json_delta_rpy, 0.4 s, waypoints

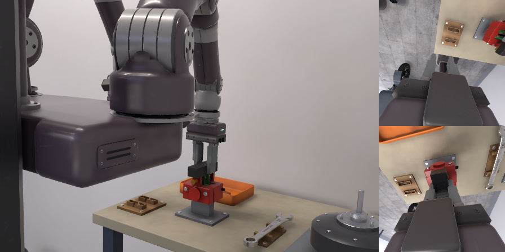R 490 -19 137, 0 0 -100, 0 -100 0, 31. L 413 195 218, 1 0 -100, 1 -100 0, 30. Base. Camera -443 -603 427, 81 56 -16, 57 -82 4

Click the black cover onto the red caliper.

{"right": {"position": {"x": -2.7, "y": 0.3, "z": -9.6}, "rotation": {"roll": 0.2, "pitch": 0.0, "yaw": 0.0}, "grip": 0.00}, "left": {"position": {"x": -0.2, "y": 0.8, "z": 0.0}, "rotation": {"roll": -0.3, "pitch": 0.0, "yaw": -0.4}}, "base": {"forward": 0.1, "left": -0.1, "turn_left": 0.0}}
